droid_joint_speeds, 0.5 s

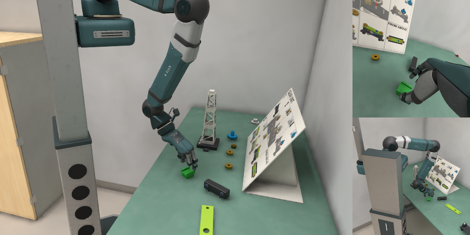R joints 56 94 115 -69 26, 268 -255 816, 27 7 -96, 24 -97 0, 30, tips 15 15 125, 16 78 125, 6 43 74. Torso joints 917. Base. Camera -127 -1017 1355, 38 84 -39, 91 -41 2

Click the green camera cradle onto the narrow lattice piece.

[0.01, 0.08, -0.10, 0.02, 0.00, 0.68, 0.000, 0.000, 0.000, 0.000, 0.000, 0.000, 0.000, 0.000, 0.000, 0.000, 0.000, 0.000, 0.000]
